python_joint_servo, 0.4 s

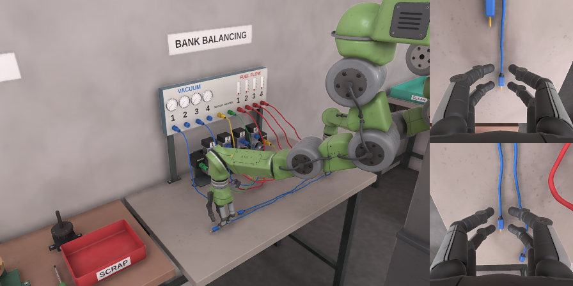R joints 11 -29 72 40 31 -100 21, 431 -266 817, 0 0 -100, 100 -2 0, 23, tips 18 -19 147, 18 20 147, -18 20 147, -18 -19 147. L joints 19 -22 74 29 29 -96 8, 444 326 818, 0 0 -100, -100 3 0, 23, tips 18 19 147, 18 -20 146, -18 -20 147, -18 20 147. Torso joints 804. Base. Camera -326 892 1590, 73 -52 -43, -59 -81 -3
right.servo_j([0.194, -0.506, 1.253, 0.695, 0.535, -1.738, 0.362])
right.gripper.move(0.023)
right.move_thumb(0.018, -0.019, 0.147)
right.move_index(0.018, 0.020, 0.147)
right.move_middle(-0.018, 0.020, 0.147)
right.move_ring(-0.018, -0.019, 0.147)
left.servo_j([0.339, -0.392, 1.292, 0.498, 0.504, -1.672, 0.138])
left.gripper.move(0.023)
left.move_thumb(0.018, 0.019, 0.147)
left.move_index(0.018, -0.020, 0.146)
left.move_middle(-0.018, -0.020, 0.147)
left.move_ring(-0.018, 0.020, 0.147)
torso.move(0.804)
base.move(0.000, 0.000, 0.000)

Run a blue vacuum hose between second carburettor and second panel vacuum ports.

right.servo_j([0.191, -0.471, 1.188, 0.676, 0.496, -1.662, 0.342])
right.gripper.move(0.011)
right.move_thumb(0.018, -0.012, 0.147)
right.move_index(0.018, 0.013, 0.147)
right.move_middle(-0.018, 0.012, 0.147)
right.move_ring(-0.018, -0.013, 0.147)
left.servo_j([0.341, -0.352, 1.219, 0.481, 0.476, -1.603, 0.107])
left.gripper.move(0.012)
left.move_thumb(0.018, 0.012, 0.147)
left.move_index(0.018, -0.013, 0.146)
left.move_middle(-0.018, -0.012, 0.146)
left.move_ring(-0.018, 0.012, 0.147)
